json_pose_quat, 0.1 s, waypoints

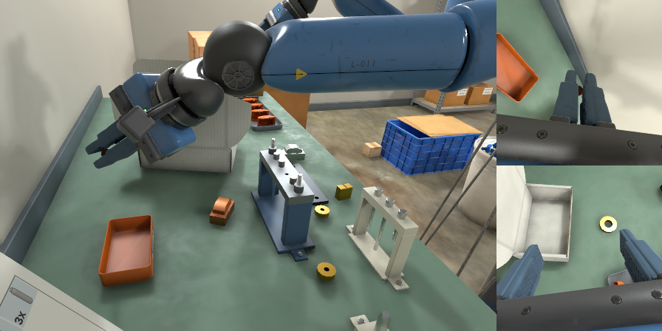R 608 -298 267, 72 -6 -69, 8 -98 17, 94. L 821 161 204, 79 -16 -59, 50 -38 78, 10. Base. Camera 646 540 399, -4 -87 -49, -100 3 3
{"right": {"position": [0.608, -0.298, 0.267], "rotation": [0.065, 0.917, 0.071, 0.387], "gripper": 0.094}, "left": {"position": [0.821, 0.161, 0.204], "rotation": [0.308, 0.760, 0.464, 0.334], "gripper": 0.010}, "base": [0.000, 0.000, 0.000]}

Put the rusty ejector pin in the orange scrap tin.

{"right": {"position": [0.607, -0.298, 0.267], "rotation": [0.065, 0.919, 0.072, 0.383]}, "left": {"position": [0.821, 0.161, 0.205], "rotation": [0.304, 0.763, 0.460, 0.336], "gripper": 0.000}, "base": [0.001, 0.000, 0.000]}
